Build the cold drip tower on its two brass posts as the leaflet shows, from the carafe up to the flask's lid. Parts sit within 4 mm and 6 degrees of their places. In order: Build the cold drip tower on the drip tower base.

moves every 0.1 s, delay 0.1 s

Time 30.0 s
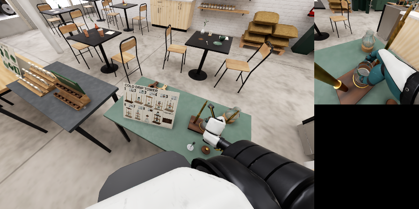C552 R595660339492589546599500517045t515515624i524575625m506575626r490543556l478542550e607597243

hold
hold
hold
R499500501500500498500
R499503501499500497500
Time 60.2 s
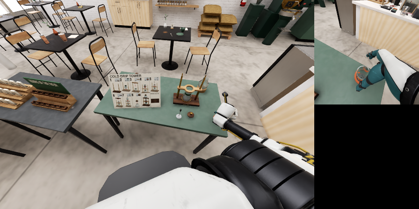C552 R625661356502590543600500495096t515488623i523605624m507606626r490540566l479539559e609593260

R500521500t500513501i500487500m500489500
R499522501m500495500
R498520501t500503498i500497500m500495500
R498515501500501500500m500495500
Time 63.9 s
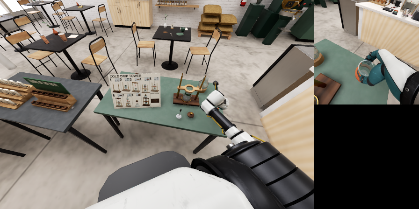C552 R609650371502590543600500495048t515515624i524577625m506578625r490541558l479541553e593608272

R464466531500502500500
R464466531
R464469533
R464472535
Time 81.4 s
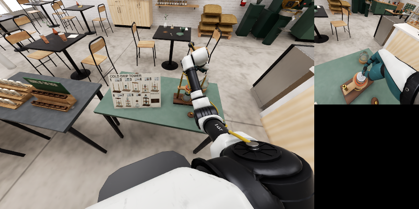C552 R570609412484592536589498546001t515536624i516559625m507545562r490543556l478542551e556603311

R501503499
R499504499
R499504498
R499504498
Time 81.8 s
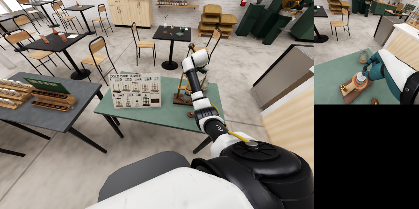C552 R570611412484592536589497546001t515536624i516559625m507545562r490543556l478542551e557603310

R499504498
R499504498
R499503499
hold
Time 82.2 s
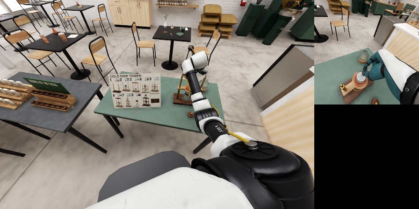C552 R570614412484592536589497546001t515536624i516559625m507545562r490543556l478542551e557604309

hold
R500498498
hold
hold
R499505499
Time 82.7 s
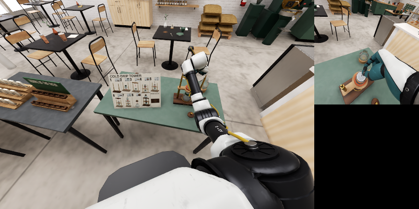C552 R570614412484592536589497546001t515536624i516559625m507545562r490543556l478542551e557605309

R499514499t503513496
R499524499
R499529498
R499530498
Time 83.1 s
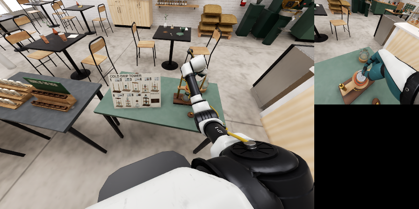C552 R570620412484592536589497546001t516536624i516559625m507545562r490543556l478542551e557606307

R499526498
R499518498
R499512498
hold
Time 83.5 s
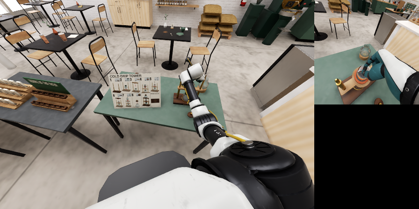C552 R570631412484592536589497546001t516536624i516559625m507545562r490543556l478542551e556609304

R499501499
R499498499
hold
hold
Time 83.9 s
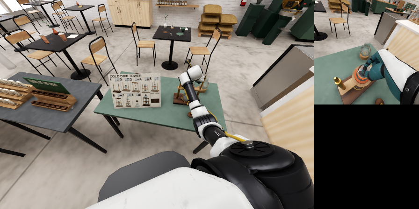C552 R570633412484592537589497546001t516536624i516559625m507545562r490543556l478542551e556610304

Rt501508498i501493498
Rt500501500i500499500
Rt500498500i500502500
Rt500496500i499504500
Rt500492499i500507499m500500502r500499501l500499501
Ri500507500r500497503
Rt499495500i500504500m500499507r500498506l501498505
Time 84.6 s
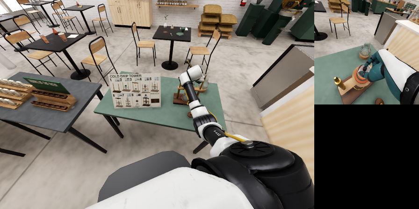C552 R570633412484592536589497546010t516530624i515565625m507545563r490542556l478541551e556610304

Rm500498508l501499504
R499493499t499500500m500499508r500500503
R499482499i500499500m499500505r500500502l501498503
R500468504499498499500r500500502l501499503
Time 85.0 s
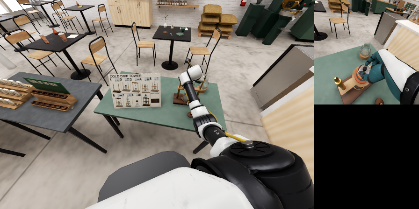C552 R570633412484592536589497546014t515526624i515568625m507543571r490540562l479540555e556610304

R501458515497493498500m500500502
R504456524494489497500m500500501r500500502
R509461525492485496500r500500502l500500501
R515471519492484495500l500500501
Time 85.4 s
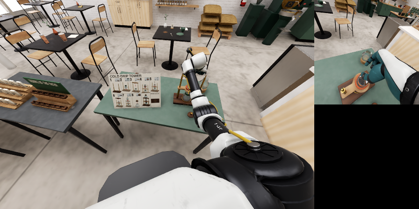C552 R571617419483594529583498555013t515527624i515567625m506543574r490540564l479539558e555602312

R520482510493485495500l500500501
R522490502495487495500r500500501
R520495496496489496500
R515498494498493497500
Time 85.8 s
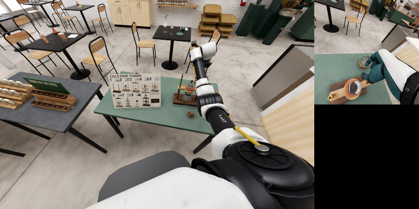C552 R579611422485597517570499571013t515527624i515567625m506543574r490540566l479539559e558590319

R507498496499497499500
hold
hold
R499498498
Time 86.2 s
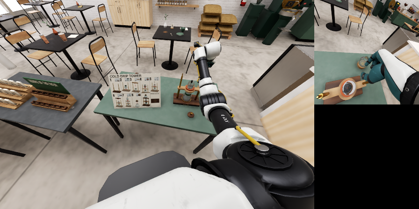C552 R582611421485598514567499574013t515527624i515567625m506543574r490540566l479539559e560589319

hold
Rt500497501i500504501m500500503
Rt500487502i500515502m499500516
Rt500473501i503525501m498517538
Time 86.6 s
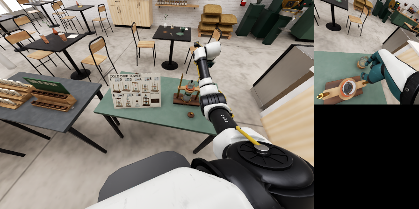C552 R582611421485598515567499574016t515526625i515569626m506543576r490540566l479539559e561589319

Rt500467499i506531499m499549547
Rt500473497i506523497m500560533
Ri506514497m502541512
Rm502522500
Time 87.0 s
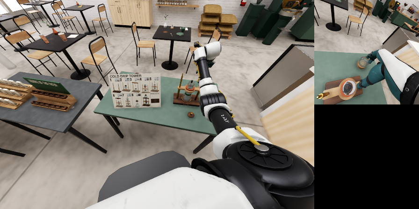C552 R582611421485598515567499574091t515491624i521602625m505593626r490540566l479539559e561589319

hold
hold
Rm500502500
B502500502
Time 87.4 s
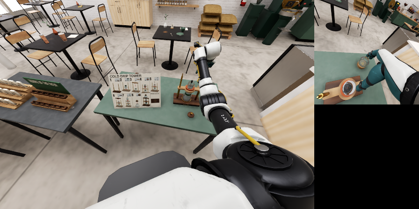C552 R582611421485598515567499574096t515488623i524606624m506606625r490540566l479539559e561589319

B506500506
B511501511
B517501516
B522501521
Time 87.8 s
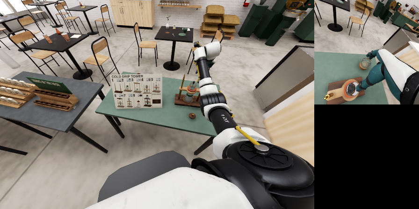C552 R582611421485598515567499574096t515488623i524606624m506606625r490540566l479539559e561589319

B527501527
B530502531
B535503535
B539503538
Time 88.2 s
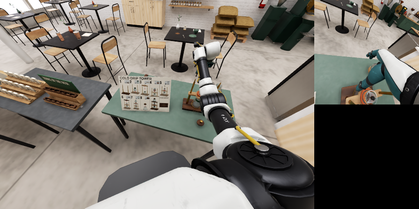C552 R582611421485598515567499574096t515488623i524606624m506606625r490540566l479539559e562589317

B542503542
B544504545
B547504547
B549504549
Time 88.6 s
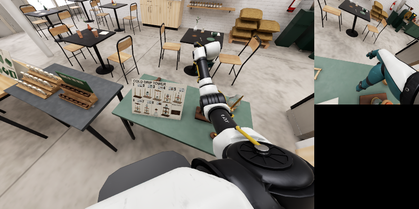C552 R582611421485598515567499574096t515488623i524606624m506606625r490540566l479539559e562589316

B550504550
B551505551
B551504551
B550504550
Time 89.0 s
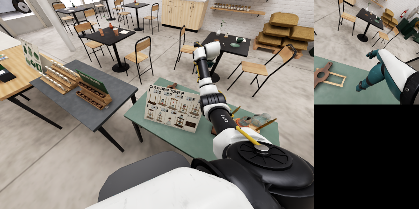C552 R582611421485598514567499574096t515488623i524606624m506606625r490540566l479539559e563589315

B550504550
B548504548
B546504546
B543504543
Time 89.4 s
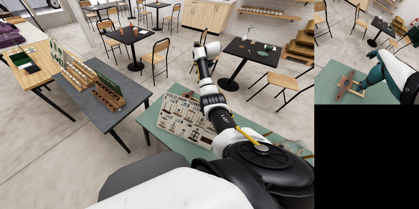C552 R582611421486598514567499574096t515488623i524606624m506606625r490540566l479539559e563589315

B540503540
B537503537
B533502533
B528502528
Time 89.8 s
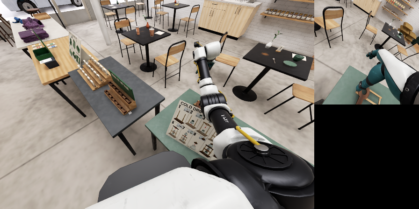C552 R582611421485598515567499574096t515488623i524606624m506606625r490540566l479539559e563590316

B523501524
B519501519
B514501514
B508501508
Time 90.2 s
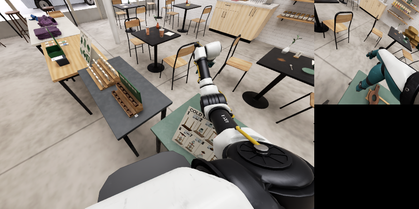C552 R583611420485598515567499574096t515488623i524606624m506606625r490540566l479539559e562590317

hold
hold
hold
hold
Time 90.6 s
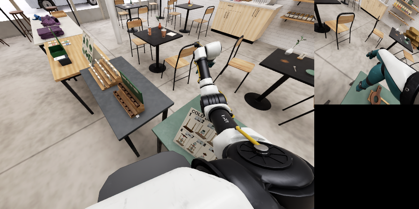C552 R583611421485598515567499574096t515488623i524606624m506606625r490540566l479539559e561590319

hold
hold
hold
hold
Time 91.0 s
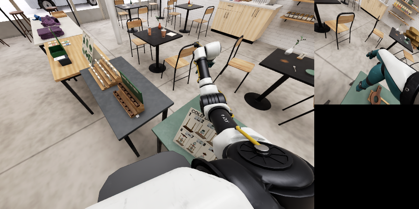C552 R582611421485598514567499574096t515488623i524606624m506606625r490540566l479539559e561589319

hold
R505507495500496499500
R512517492499492499500
R520529488498487498500
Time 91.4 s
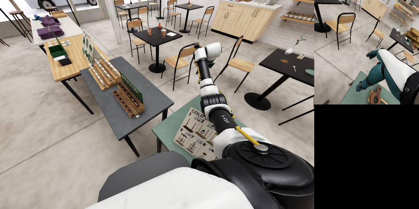C552 R584614420486598514565499576096t515488623i524606624m506606625r490540566l479539559e562590319

R524534486498484498500
R527538482498483497500
R527538481499483497500
R526538479499482497500
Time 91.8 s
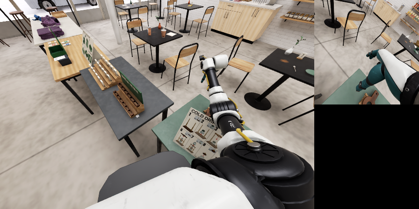C552 R594628414487599507547500588096t515488623i524606624m506606625r490540566l479539559e571594312

R526537477499482497500
R525535475500482497500
R524535473500483497500
R523534470499483497500
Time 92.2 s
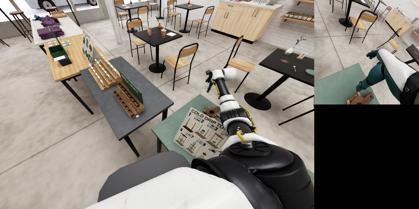C552 R604644406489599503523499597096t515488623i524606624m506606625r490540566l479539559e582596303

R521532467499483497500
R519529465500482497500
R516529462500482496500
R513527460501482496500
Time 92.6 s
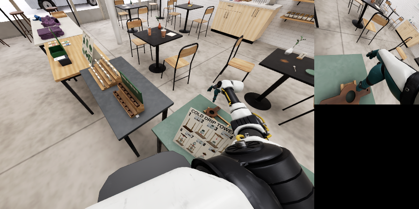C552 R613658393494600500498500600096t515488623i524606624m506606625r490540566l479539559e591596294

R510526458501483496500
R508524461501485497500
R505524468500488498500
R503522479500492499500
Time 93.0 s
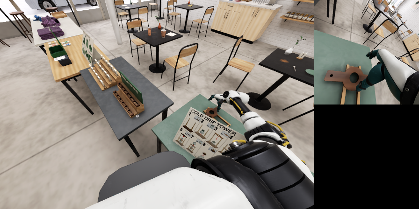C552 R617669378499600501476499597096t515488623i524606624m506606625r490540566l479539559e600595283

R500519488500496499500
R498511495
hold
hold
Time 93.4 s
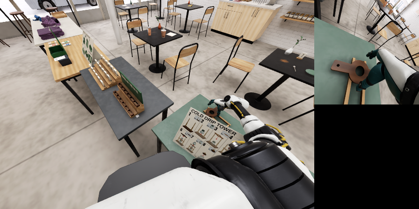C552 R618676373500600501471499596096t515488623i524606624m506606625r490540566l479539559e600596281

hold
R500509499
R500520499
R498525499
R497520500
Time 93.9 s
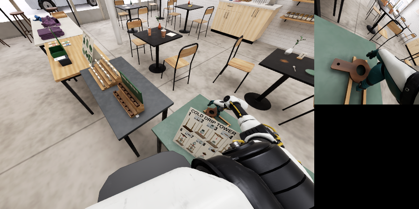C552 R618680374500600500471499596096t515488623i524606624m506606625r490540566l479539559e596599284

R497511499
hold
hold
hold
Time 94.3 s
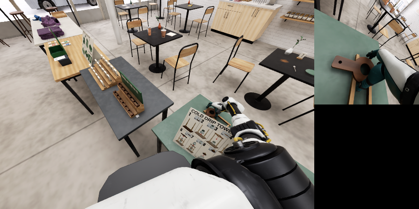C552 R618686373500600501471499596096t515488623i524606624m506606625r490540566l479539559e591600289

R499497498499500500500
Rt500504501i500492501m500494500
Ri500491501m500494500
Rt500505501i500492501m500499500
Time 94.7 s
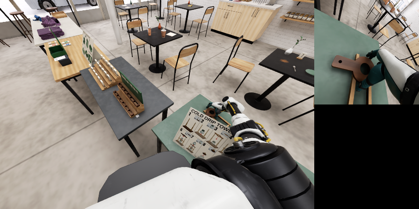C552 R618686373500600500471500596096t515489623i524604624m507606625r490540566l479539559e591600290

Rt500505501i500494501
Rt500501500i500494500
Rt500501500i499500500m500499500
Rt500515502i499495501m500491501r500500499l500501499
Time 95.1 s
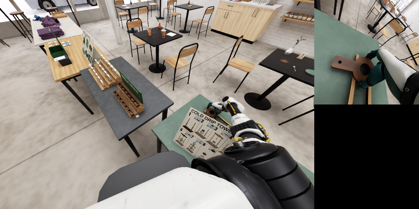C552 R618686373500600500471500596092t515493624i524595625m506604625r490540566l479539559e591600290

Rt501531503i499489502m500484501r500500497l500500498
R498495499t502540500i499480501m500479500l501500497
R499486498t502535500i499476501m499485500r500500497l501500497
R500475501501501500500t502535498i498474500m499484499r500500497
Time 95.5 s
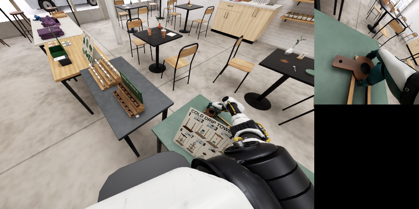C552 R618686374500600500471500596083t515500626i524598625m507598626r491540564l479539557e591600290

R500465513501506500500l500500498
R500462528501512500500r500500497l500500498
R499461539500516500500i499476500m500487500l500500498
R497463542500518500500r499500497l500501498
